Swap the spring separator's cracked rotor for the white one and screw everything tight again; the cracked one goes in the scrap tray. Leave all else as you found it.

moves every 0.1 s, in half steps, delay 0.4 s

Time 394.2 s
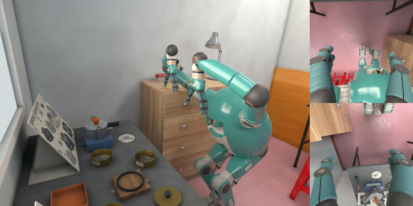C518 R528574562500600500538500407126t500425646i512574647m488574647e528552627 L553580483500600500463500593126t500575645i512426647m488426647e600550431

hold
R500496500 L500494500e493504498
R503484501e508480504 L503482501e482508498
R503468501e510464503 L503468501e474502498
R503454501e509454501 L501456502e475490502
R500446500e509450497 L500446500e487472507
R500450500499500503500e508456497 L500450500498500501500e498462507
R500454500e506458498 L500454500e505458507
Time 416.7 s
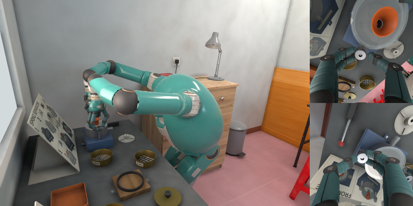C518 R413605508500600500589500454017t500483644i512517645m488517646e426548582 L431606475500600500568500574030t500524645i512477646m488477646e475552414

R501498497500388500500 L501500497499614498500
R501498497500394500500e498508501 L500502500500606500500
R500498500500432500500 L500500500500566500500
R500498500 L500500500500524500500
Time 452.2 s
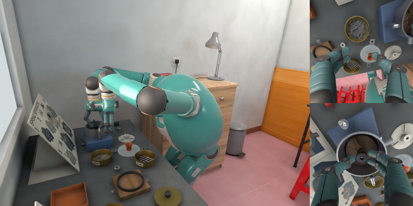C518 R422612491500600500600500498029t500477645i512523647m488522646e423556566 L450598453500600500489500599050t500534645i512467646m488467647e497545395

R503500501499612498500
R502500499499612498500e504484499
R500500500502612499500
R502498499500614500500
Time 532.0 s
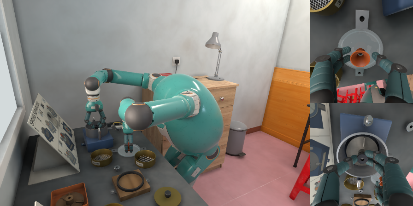C518 R421612491500600501586500550015t500484644i512515645m488517646e423559565 L468632470500600500489500599049t500534645i512467646m488467647e487560399

R502498499500610500500e502488499
R502498499500610500500t500532481i500475488m500473487
R502498499500610500500t500536478i500472486m500470485
R502498499500612500500t500539474i500469484m500467482e501488502
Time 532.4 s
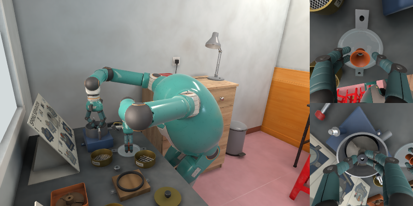C518 R422612491501600500596500472016t500483644i512516645m488517646e423557566 L468632470500600500489500599049t500534645i512467646m488467647e487560399

R502498499500612500500
R500498500501610502500e504484499
R499498498501610502500i500470484
R499498498500610500500t500537476i500471485m500469483e504482501
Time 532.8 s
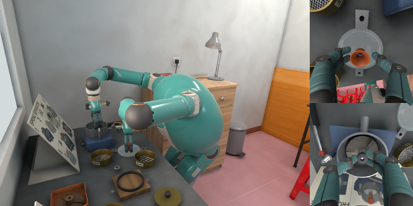C518 R422612491501600500546500411016t500483644i512516645m488517646e424555566 L468632470500600500489500599049t500534645i512467646m488467647e487560399

R499498498500610500500
R499498498502612499500t500538474i500470484m500467482
R499498498500612500500e504484494
R498498501500604500500
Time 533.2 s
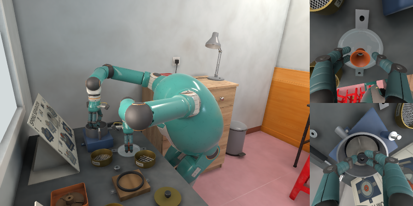C518 R422612491500600500467500406015t500483644i512515645m488516646e424552566 L469632470500600500489500599049t500534645i512467646m488467647e487560399

R498498501500566500500
hold
R499498503500506500500
hold
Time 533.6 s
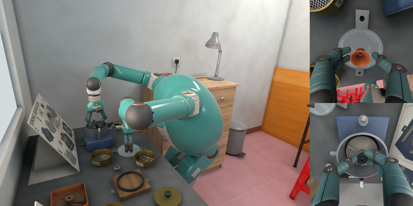C518 R423612491500600500409500459015t500484644i512515645m488517646e425549566 L468632470500600500489500599049t500534645i512467646m488467647e487560399

hold
Rt500530483i500478490m500474488
Rt500511496i500492497m500490497
Rt500499500i500501500m500501500
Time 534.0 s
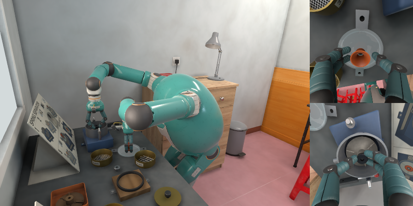C518 R423612490500600500403500477015t500484644i512514645m488517646e425548565 L468632470500600500489500599049t500534645i512467646m488467647e487560399

Rt500498500i500502500m500502500
Rt500497500i500502500m500503500
R499498503t500497500i500503500m500503500
R499490503t500493500i500508500m500506500
R501478502500496500500t500493501i500510500
R505466509500478500500t500495501i500507500m500504500
R513460519500454500500i500503500
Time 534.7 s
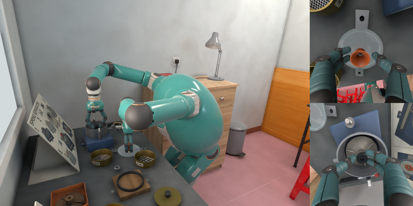C518 R422612491500600500403500478022t500480645i512518646m488520647e425548566 L468632470500600500489500599049t500534645i512467646m488467647e487560399

R523468536500424500500e502486537
R531482553500402500500m500501500e501494551
R536492561500390500500e500506559
R539500563502388499500e500512559
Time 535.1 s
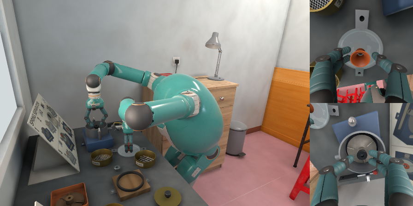C518 R423608492500600500404500472035t500473645i512526646m488525647e426546567 L468632470500600500489500599049t500534645i512467646m488467647e487560399

R539506563502388499500e502514559
R538510561502388499500e503516556
R536518560502390499500e504518554
R535524558499390498500e507520550
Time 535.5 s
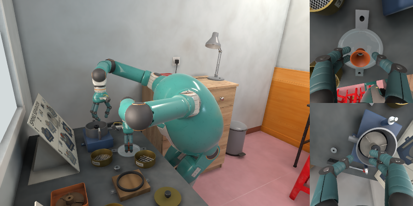C518 R429603502500600499442499418037t500473646i512527646m488526647e426545577 L468632470500600500489500599049t500534645i512467646m488467647e487560399

R534532554499388498500e507524550
R530540549500388500500
R524546538500396500500
R517550526502406499500
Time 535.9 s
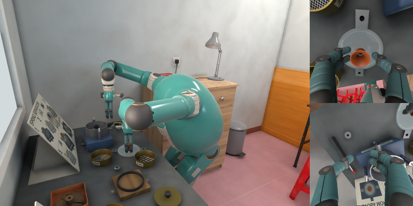C518 R437605515499600500521500402037t500473646i512527646m488526647e427548589 L468632470500600500489500599049t500534645i512467646m488467647e487560399

R509544514500430500500
R504534505500454500500
R501520502500478500500
R500506500500492500500
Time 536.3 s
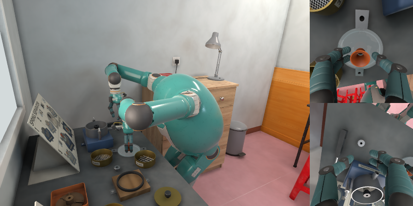C518 R443614525500600500585500447037t500473646i512527646m488526647e428555599 L468632470500600500489500599049t500534645i512467646m488467647e487560399

hold
hold
R500500500
hold
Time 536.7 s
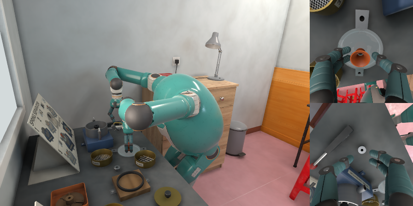C518 R445621527500600500598500482037t500473646i512527646m488526647e427560600 L468632470500600500489500599049t500534645i512467646m488467647e487560399

hold
R503514501
R503530503e499508498
R501542504
R501546502
R503540501
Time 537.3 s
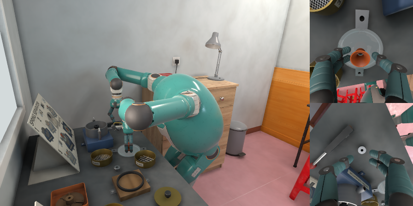C518 R445621527500600500599500483037t500473646i512527646m488526647e427560600 L468632470500600500489500599049t500534645i512467646m488467647e487560399

R502530499
R500516500
hold
hold
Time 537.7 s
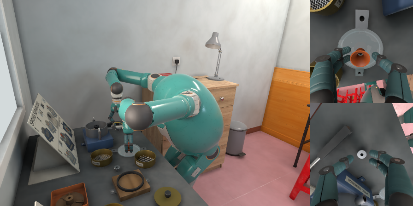C518 R445629528500600500599500483037t500473646i512527646m488526647e427563600 L468632470500600500489500599049t500534645i512467646m488467647e487560399

hold
hold
Lt500492500i500508500m500508500
Lt500488500i500512500m500512500
Lt500488500i500512500m500512500
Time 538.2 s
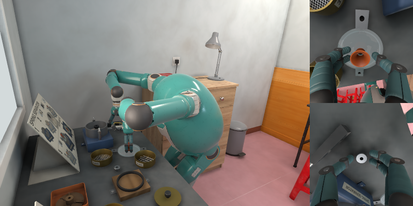C518 R445633528500600500599500483037t500473646i512527646m488526647e427566600 L468632470500600500489500599049t500534645i512467646m488467647e487560399

Lt500488500i500512500m500512500
Lt500495499i500504499m500504499
Lt500481492i500515495m500515495
Lt500495498i500504499m500504499
Lt500482493i500514495m500515495
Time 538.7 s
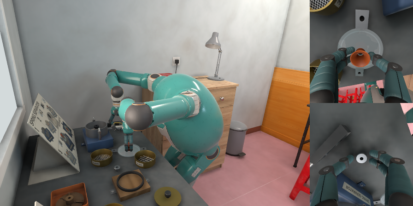C518 R445633528500600500599500483037t500473646i512527646m488526647e427566600 L468632470500600500489500599027t500523646i512478647m488478647e487560399

Lt500469483i500525489m500526488
Lt500462475i500532483m500533483
Lt500465477i500530485m500531484
Lt500467479i500529486m500530485
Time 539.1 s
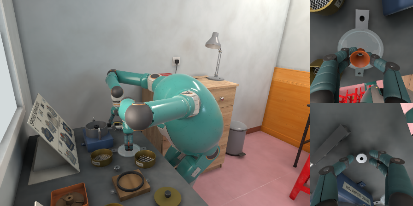C518 R445633528500600500599500483037t500473646i512527646m488526647e427566600 L468632470500600500489500599018t500517644i512483646m488482646e487560399

Lt500469481i500528486m500529486
Lt500470482i500527487m500528486
L498496501t500470483m500528487
L498488501500498500500
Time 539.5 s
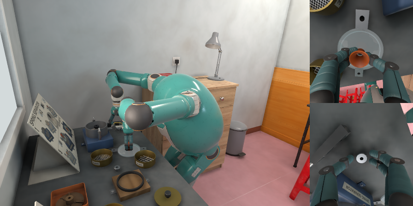C518 R445633528500600500599500483037t500473646i512527646m488526647e427566600 L468632470500600500489500599014t500515644i512484646m488483646e487560399

L498474501500490500500t500471483i500526488m500527487
L498460501501478502500t500471484
L491436505500458500500t500472484
L480416509500438500500e504444511
L465408514500426500500
L450410522500420500500
